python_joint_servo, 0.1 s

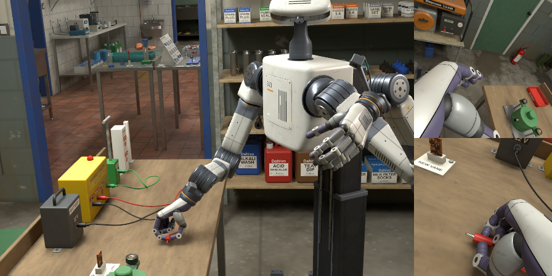R joints 20 11 -52 100 -12 -80 91, 522 2 8, 19 32 -93, 87 -50 0, 0, tips 18 35 106, 18 57 108, 6 43 66, -10 40 59, -21 40 54. L joints -33 48 90 136 79 -87 85, 326 492 426, 73 -44 -52, -46 -88 11, 96, tips 15 12 123, 21 -106 124, 4 -106 125, -13 -107 122, -28 -104 102. Torso joints 788. Base. Camera 949 1422 782, -36 -89 -29, -92 38 -4
right.servo_j([0.352, 0.188, -0.900, 1.743, -0.217, -1.396, 1.580])
right.gripper.move(0.000)
right.move_thumb(0.018, 0.035, 0.106)
right.move_index(0.018, 0.057, 0.108)
right.move_middle(0.006, 0.043, 0.066)
right.move_ring(-0.010, 0.040, 0.059)
right.move_little(-0.021, 0.040, 0.054)
left.servo_j([-0.571, 0.831, 1.563, 2.377, 1.384, -1.521, 1.484])
left.gripper.move(0.096)
left.move_thumb(0.015, 0.012, 0.123)
left.move_index(0.021, -0.106, 0.124)
left.move_middle(0.004, -0.106, 0.125)
left.move_ring(-0.013, -0.107, 0.122)
left.move_little(-0.028, -0.104, 0.102)
torso.move(0.788)
base.move(0.000, 0.000, 0.000)

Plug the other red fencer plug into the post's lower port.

right.servo_j([0.338, 0.257, -0.838, 1.883, -0.157, -1.474, 1.535])
right.move_thumb(0.020, 0.049, 0.099)
right.move_index(0.021, 0.042, 0.100)
right.move_middle(0.006, 0.043, 0.064)
right.move_ring(-0.010, 0.041, 0.057)
right.move_little(-0.021, 0.040, 0.053)
left.servo_j([-0.571, 0.831, 1.565, 2.379, 1.384, -1.522, 1.485])
